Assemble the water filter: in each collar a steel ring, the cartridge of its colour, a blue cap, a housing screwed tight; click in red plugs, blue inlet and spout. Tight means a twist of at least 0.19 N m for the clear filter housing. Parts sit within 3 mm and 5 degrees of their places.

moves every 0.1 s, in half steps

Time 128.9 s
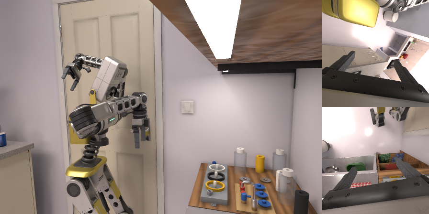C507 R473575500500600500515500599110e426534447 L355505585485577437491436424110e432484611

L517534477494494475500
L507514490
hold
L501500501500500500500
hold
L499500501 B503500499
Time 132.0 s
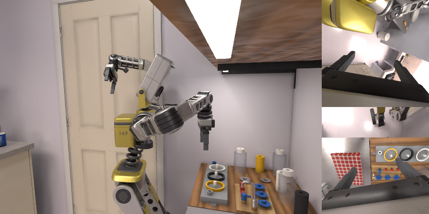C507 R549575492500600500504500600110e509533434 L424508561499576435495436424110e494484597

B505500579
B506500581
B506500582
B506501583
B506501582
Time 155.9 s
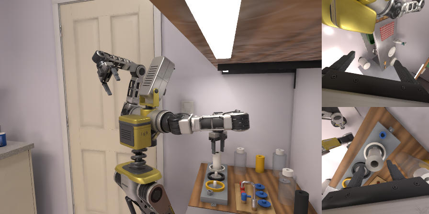C507 R585610565501600499584500555063e588548493 L438508531545576454551435443110e462483607

R552478447494480497500
R568492435493474496514
R578504434493468493500
R580514438493466493500
R578520445493466493500
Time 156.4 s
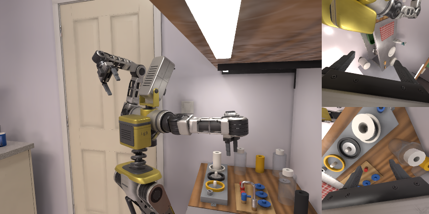C507 R603608550506600495568500574077e583552482 L438508531545576454551435443110e462483607

R579520451491464492500
R577522458493464490500
R577522464496464490500
R579524468496464490500
R579524474496464490500
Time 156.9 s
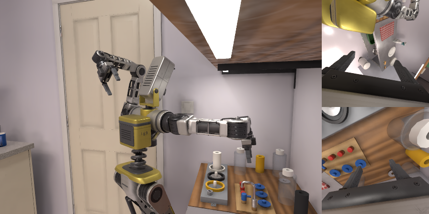C507 R624614539516599493540500591077e581554479 L438508531545576454551435443110e462483607

R580524478496464490500
R583524483497464489500e510494515
R585526488497466489500e514490525
R589528492498466490500e522494532
R595532497500464489500e525504538
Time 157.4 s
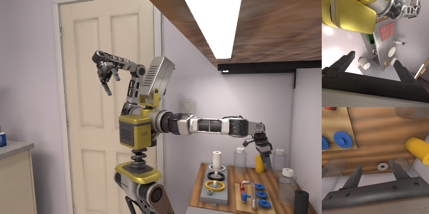C507 R647621535526597497509500600077e584553485 L438508531545576454551435443110e462484607

R596536502500464489500
R595540506501468490500
R588544510500474492500
R564548509501480493500
R540544508501486496500
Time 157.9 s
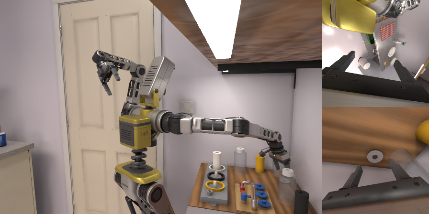C507 R670632537533594505483500598077e591558500 L438508531545576454551435443110e462483607

R518528504
hold
hold
hold
R499518501
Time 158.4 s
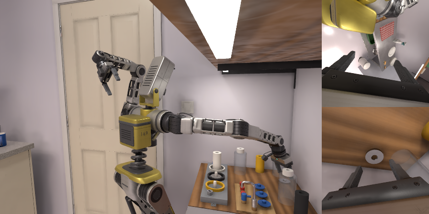C507 R672636537533594507480500598077e592560504 L438508531545576454551435443110e462483607

R499534501
R499540501
R500532500
R499518501
hold
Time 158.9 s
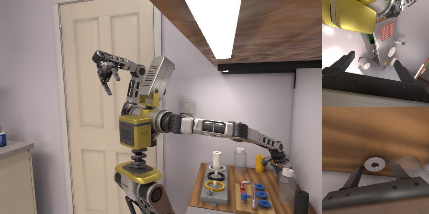C507 R672644537533594507480500598077e593564506 L438508531545576454551435443110e462483607

R500500500
hold
R500500500500500500473
hold
R500500500
hold
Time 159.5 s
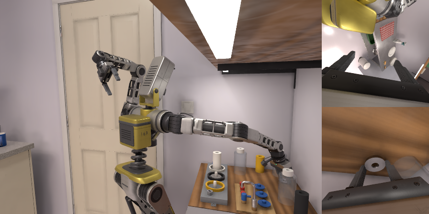C507 R672644537533594507480500598054e593564506 L438508531545576454551435443110e462483607

hold
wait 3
R493480499500508500500
R483458495500518500500
R456448485500538500500
R429454478500556500500
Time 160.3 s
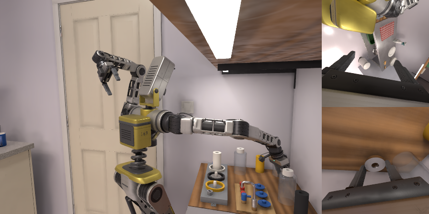C507 R667637536534594502494500600055e591559500 L438508531545576454551435443110e462483607

R411462474500572500500
R406470473500580500500
R409478473500584500500
R412482473500586500500
R415484476500588503500e488494483
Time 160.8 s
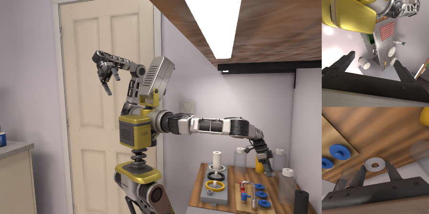C507 R644629528528594479561499579055e585555486 L438508531545576454551435443110e462483607

R416484477500586503500e491494489
R418486478500586503500e493496490
R416488480499586501500
R418490481499586501500
R419488483500586500500
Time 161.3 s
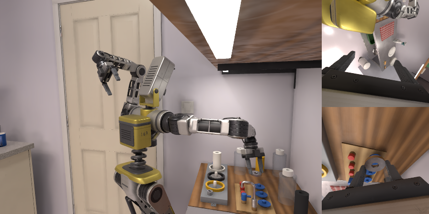C507 R624625523507594466598500520055e582554482 L438508531545576454551435443110e462484607

R419488485501586501500
R419488485501586501500
R419488485499586501500
R418488487499586501500
R416488488500584500500
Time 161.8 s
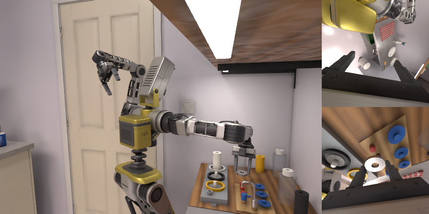C507 R600622518479594473579500438055e575557472 L438508531545576454551435443110e462484607

R415490487501584501500
R411490486501586501500e423532444
R406492487500586500500
R404500487500578500500
R406508484499570501500
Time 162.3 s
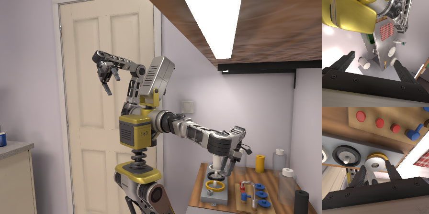C507 R576620514467594496514500401055e553565457 L438508531545576454551435443110e462483607

R429520490500554503500e412522470
R456528493500534503500e442514482
R480520497500516500500e472510495
Re490504499
hold
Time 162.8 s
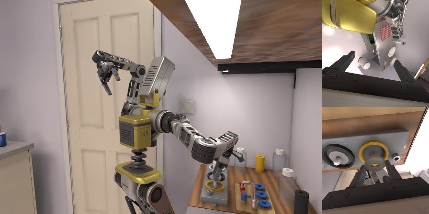C507 R565624512466594505485500401055e539568452 L438508531545576454551435443110e462483607

hold
R500514500
R499526501
R500530500
R500528500
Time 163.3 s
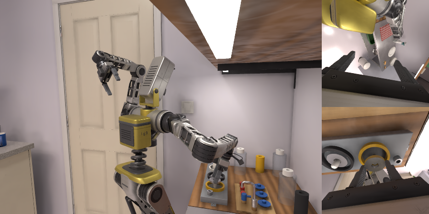C507 R565629512466594505486500401055e540567452 L438508531545576454551435443110e462484607

R500526500
R500522500
R500512500
R500504500
hold
hold
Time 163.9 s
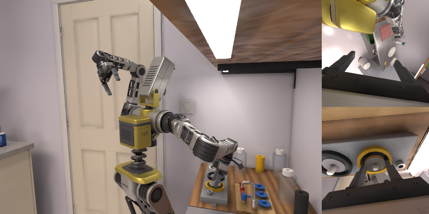C507 R565633512467594505485500401055e541567452 L438508531545576454551435443110e462484607

R500500500500500500510
hold
hold
hold
hold
hold
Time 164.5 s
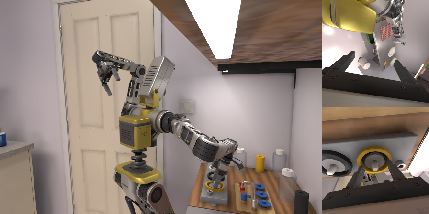C507 R565633512467594505485500401065e541567452 L438508531545576454551435443110e462484607

R511482494500506500500e494506500
R525466486500516500500e487508499
R546462473500532500500e483510497
R566466458500548500506e489508500
R580470452501560501500e494506500
